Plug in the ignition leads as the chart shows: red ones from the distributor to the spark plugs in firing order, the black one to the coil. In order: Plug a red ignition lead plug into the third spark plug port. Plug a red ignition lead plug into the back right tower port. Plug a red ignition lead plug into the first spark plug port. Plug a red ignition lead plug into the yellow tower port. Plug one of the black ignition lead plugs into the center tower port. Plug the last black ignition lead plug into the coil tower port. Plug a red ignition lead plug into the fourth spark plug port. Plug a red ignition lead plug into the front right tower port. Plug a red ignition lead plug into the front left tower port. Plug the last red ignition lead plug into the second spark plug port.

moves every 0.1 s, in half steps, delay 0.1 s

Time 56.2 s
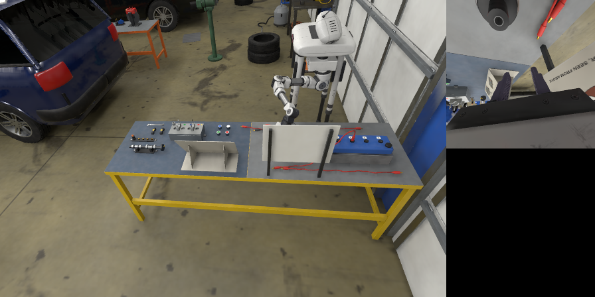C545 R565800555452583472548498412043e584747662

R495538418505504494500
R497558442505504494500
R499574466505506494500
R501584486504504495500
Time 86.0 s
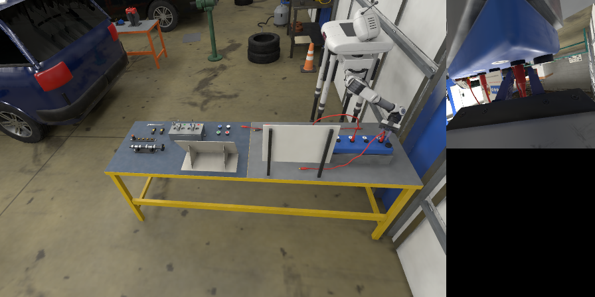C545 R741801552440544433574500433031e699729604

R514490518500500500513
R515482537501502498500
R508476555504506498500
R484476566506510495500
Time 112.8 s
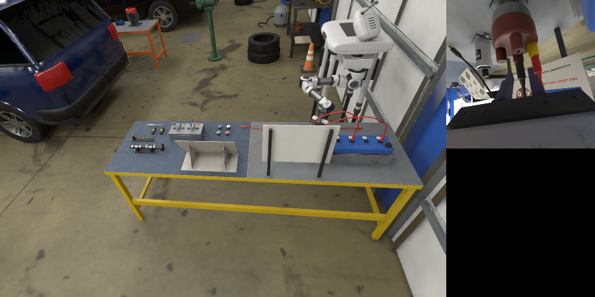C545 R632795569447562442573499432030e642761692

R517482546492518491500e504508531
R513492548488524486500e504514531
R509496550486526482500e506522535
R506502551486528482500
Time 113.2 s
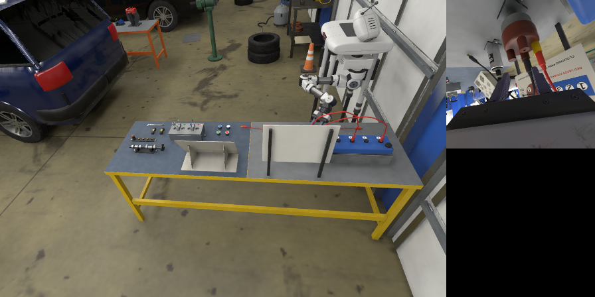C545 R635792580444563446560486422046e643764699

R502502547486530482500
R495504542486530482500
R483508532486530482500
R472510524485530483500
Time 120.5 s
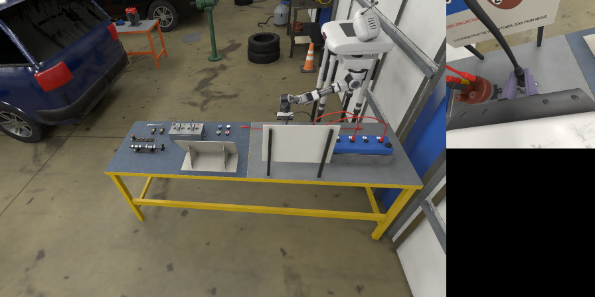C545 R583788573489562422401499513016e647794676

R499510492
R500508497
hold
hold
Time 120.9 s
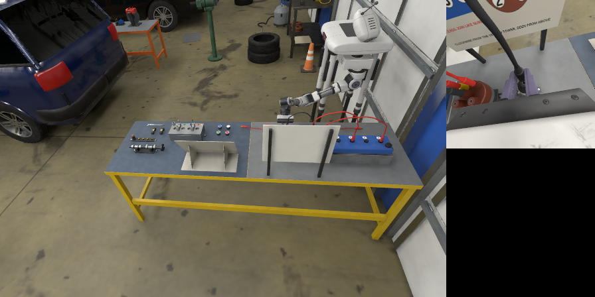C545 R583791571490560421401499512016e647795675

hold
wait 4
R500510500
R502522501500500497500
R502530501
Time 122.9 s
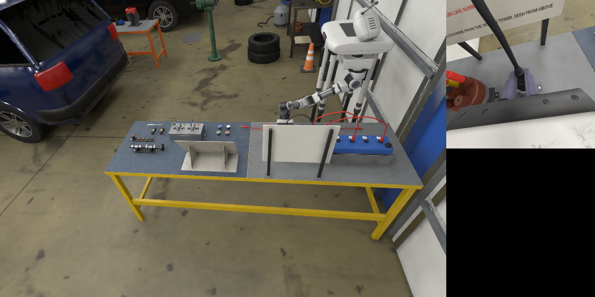C545 R583800571490561421401499513016e649800676

R498524499515500497500
hold
hold
R500516500
R500510500504500498500
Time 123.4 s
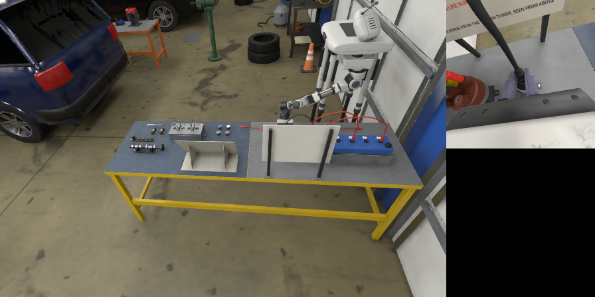C545 R583800571490564424401499512016e648798675

R500502500501500498500
R499494502500500500500e504504495
Re502502497
hold
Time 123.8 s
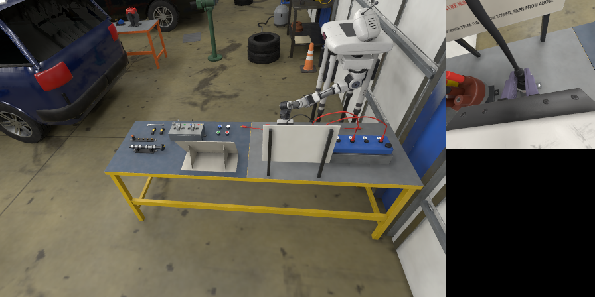C545 R583800571490565424401500512016e649798674

hold
R499494502497500500514
hold
hold
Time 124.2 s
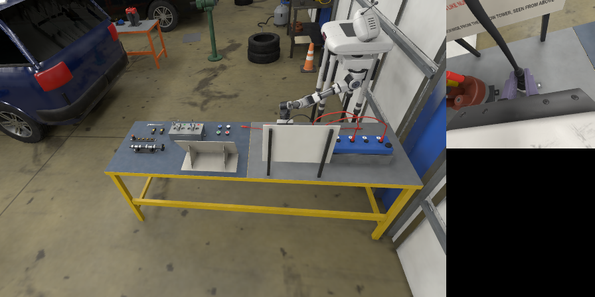C545 R583800571491564424401500512016e649798674

hold
R502502501
hold
R502498504
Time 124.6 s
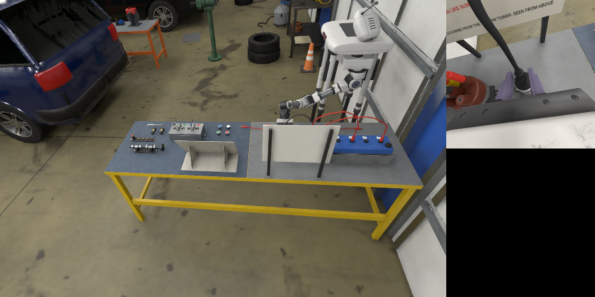C545 R583799571490564424401500512030e649798675

R502488514
R506480532502498501508
R509474550502492501500
R516478568503484500500
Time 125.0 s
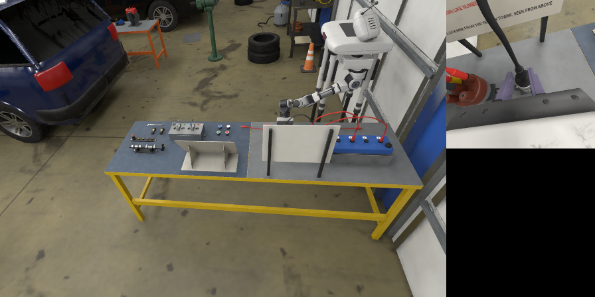C545 R584796576491564424401499511030e648798679

R523486578504474501500
R538498572505466504500
R560508554505464504500
R580518531506462502500
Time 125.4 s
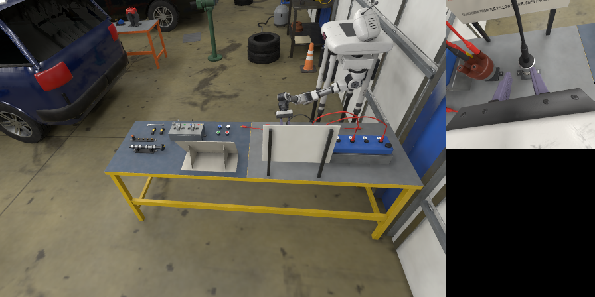C545 R591794592504567425400497491038e649800688

R596522513506460502500
R603522504506460502500
R606522504508462503500
R606524504508462503500
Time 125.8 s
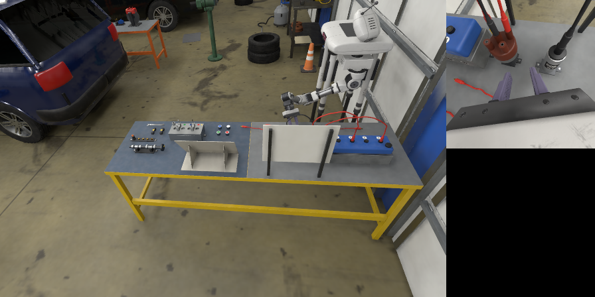C545 R611798595522570432407495464038e652806691

R604524502506460502500e510514510
R604524502506460502500e503498522
R605522505508462503500e499490527
R605522505508462503500e496484525
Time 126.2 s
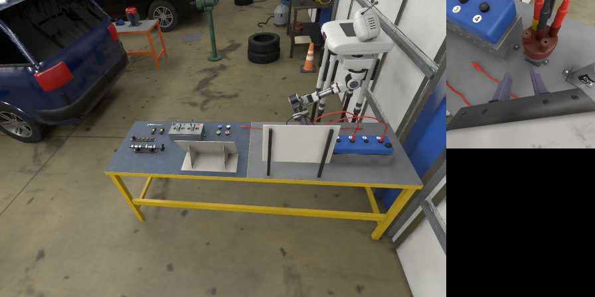C545 R634804597538574445421494439038e654807695

R605522505506460502500e496488515
R602522506506460502500e493482512
R602524506506462502500e494486505
R601526507506462502500e493484499
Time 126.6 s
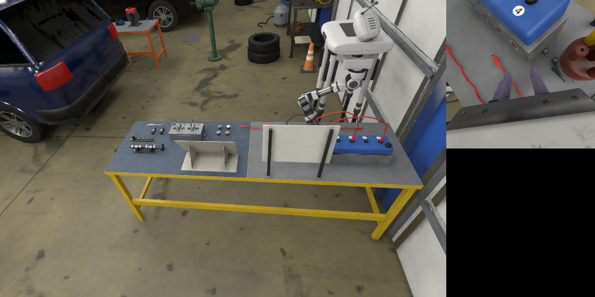C545 R656809598549578461442496419038e653804698

R597534509506462502500e492484497
R584544512506464502500e496496492
R570552514505466504500e503512487
R553550510505472504500e507520488
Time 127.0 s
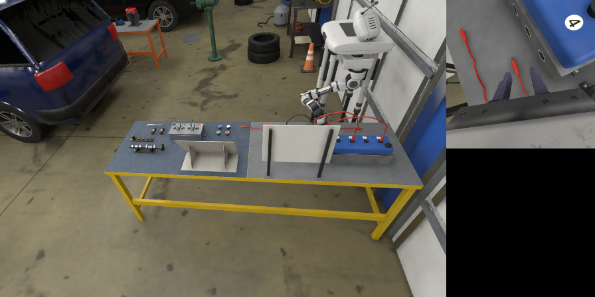C545 R676817601555581479466499406038e652803697

R532542507504484501500
R516530505503492500500
R506518502500496500500
R500510500
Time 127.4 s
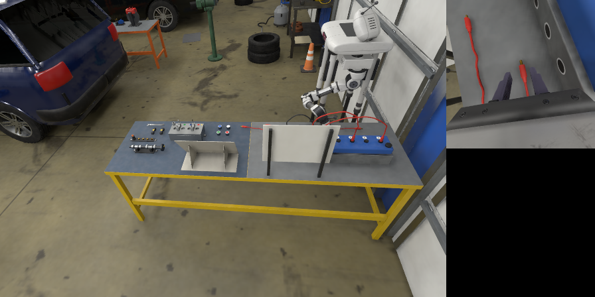C545 R682825602556582487477500403038e654806696

hold
hold
hold
R503512500
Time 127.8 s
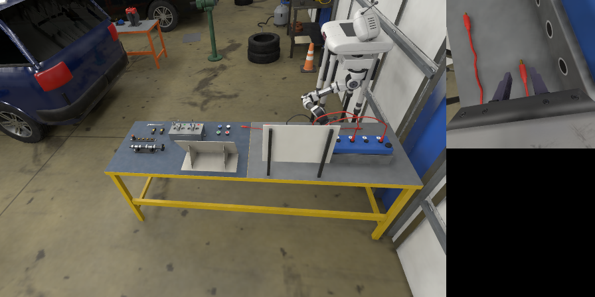C545 R682826602556582487477500403038e654806696

R505526496
R509542495
R511552493500502500500
R509548495
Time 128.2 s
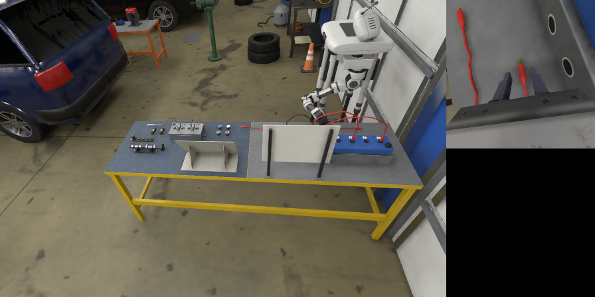C545 R684835601556582487477500403038e656810697

R508538499500500500462
R506524499
R503512500
hold
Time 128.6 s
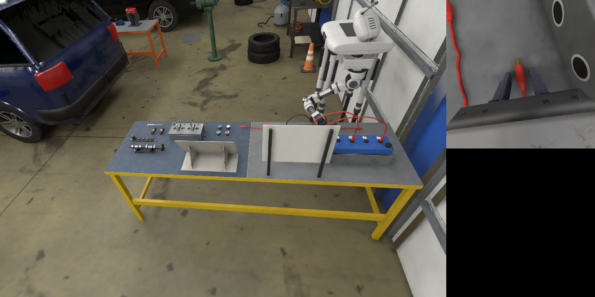C545 R685840601556582487477500403033e658813697

hold
R500500500
hold
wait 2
R497490500499500502500
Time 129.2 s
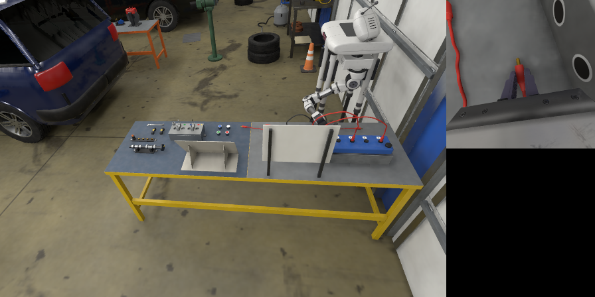C545 R685840601556582487477500403016e658813697

R493476499499498504500
R490462497498496509500
R489454491495492516500
R487452487492486524500
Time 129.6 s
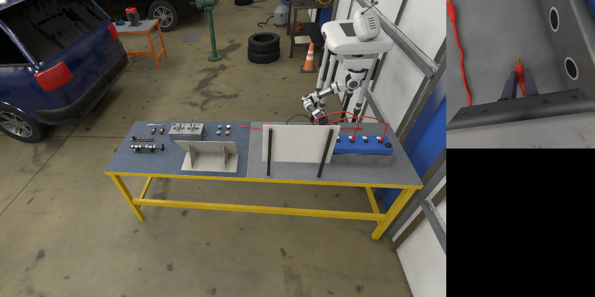C545 R683833600550585487480496402016e654808696

R487454485492484529500e473458476
R488454483491484531500e475458473
R488454483490482533500
R488454480490482533500
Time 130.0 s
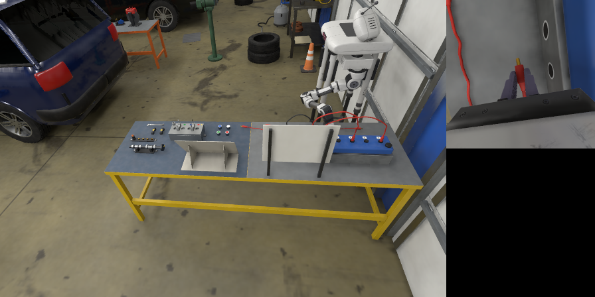C545 R681823597531594485495486401016e649798690

R489454479490482533500
R490454477490482533500e478438473
R491456475490482533500e477418477
R494456472490482533500e481418475
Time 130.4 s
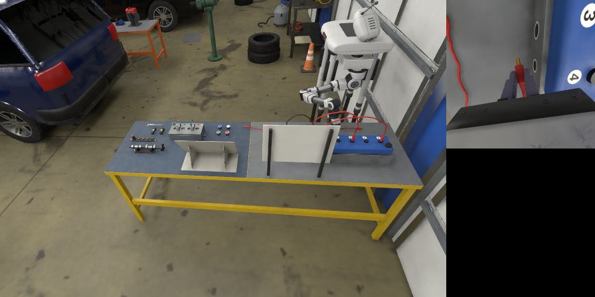C545 R679813592510598481513480403016e644783684

R494454472490482533500e489434469
R494454472490484533500e492448471
R495454474490484533500e496452469
R494452472491482534500
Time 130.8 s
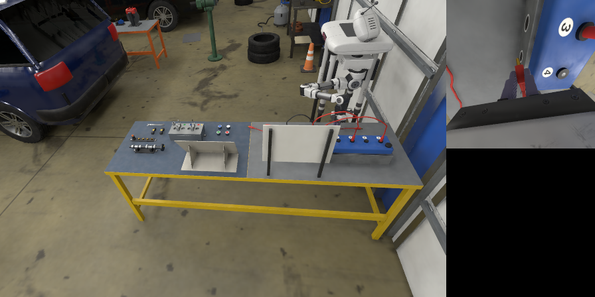C545 R678803586488596473530478407016e642771678

R495452471491482534500
R495454471490482533500
R498456470490482533500
R504464465490482533500
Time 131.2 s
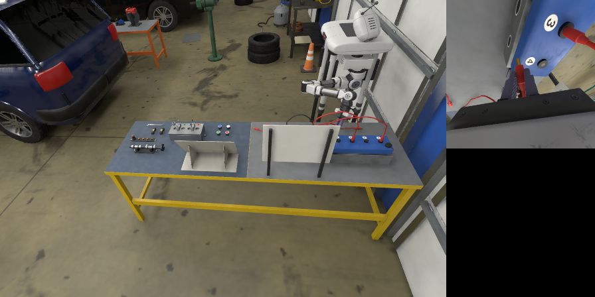C545 R677793579470588463548481414016e642760672

R508474461490482533500
R511484456490482533500
R511490453489482534500
R501496456490482535500
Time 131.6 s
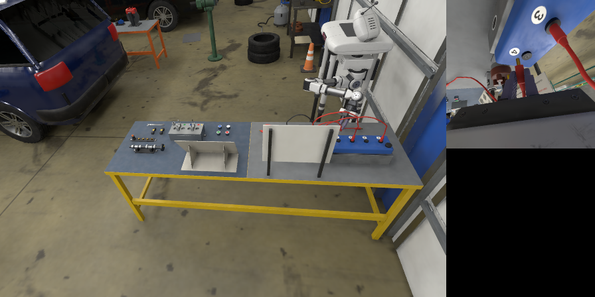C545 R679789570455575452563489423016e644752664

R489500459490484533500e506488479
R480502464491486528500e502496491
R476506472494486524500e501500498
R482510481496490515500e500500503
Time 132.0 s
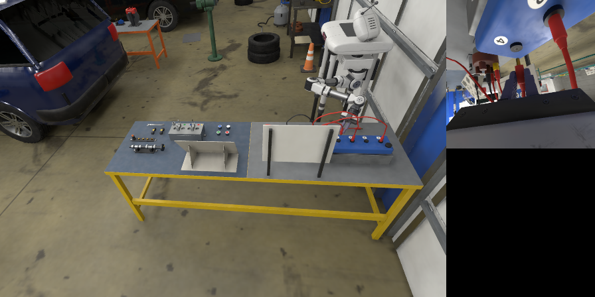C545 R676789562446561442573499432016e644750661

R490512490497496508500
R497510498
R500506500
R500502500
